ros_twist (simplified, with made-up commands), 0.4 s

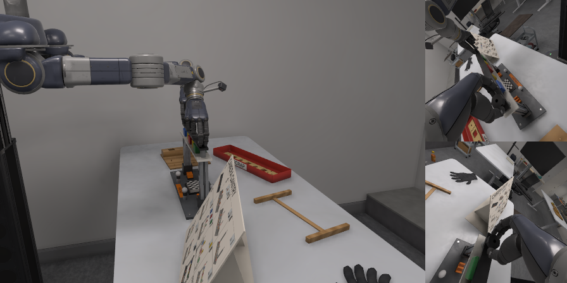R 559 -85 1021, 0 -1 -100, -11 -99 1, 29, tips 16 24 124, 24 68 125, 6 67 126, -10 43 56, -22 42 51. L 560 264 1021, 0 -1 -100, 12 99 -1, 27, tips 15 -24 124, 24 -66 125, 6 -68 125, -10 -43 56, -22 -42 51. Base. Camera 338 -1142 1340, 23 93 -29, 97 -24 -2

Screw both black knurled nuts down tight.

right_twist: {linear: {x: 0.000, y: -0.002, z: -0.001}, angular: {x: 0.00, y: 0.00, z: 1.42}}
right_gripper: {position: 0.039}
right_thumb: {thumb_x: -0.001, thumb_y: -0.022, thumb_z: 0.001}
right_index: {index_x: 0.000, index_y: 0.021, index_z: 0.002}
right_middle: {middle_x: 0.000, middle_y: 0.020, middle_z: 0.002}
right_ring: {ring_x: 0.000, ring_y: -0.002, ring_z: 0.003}
right_little: {little_x: 0.000, little_y: -0.001, little_z: 0.004}
left_twist: {linear: {x: -0.001, y: 0.001, z: 0.000}, angular: {x: 0.02, y: 0.00, z: 1.44}}
left_gripper: {position: 0.038}
left_thumb: {thumb_x: 0.001, thumb_y: 0.024, thumb_z: 0.002}
left_index: {index_x: 0.001, index_y: -0.024, index_z: 0.001}
left_middle: {middle_x: 0.000, middle_y: -0.023, middle_z: 0.002}
left_ring: {ring_x: 0.001, ring_y: 0.001, ring_z: 0.005}
left_little: {little_x: -0.001, little_y: 0.001, little_z: 0.004}
cmd_vel: {linear: {x: 0.000, y: 0.000}, angular: {z: 0.000}}
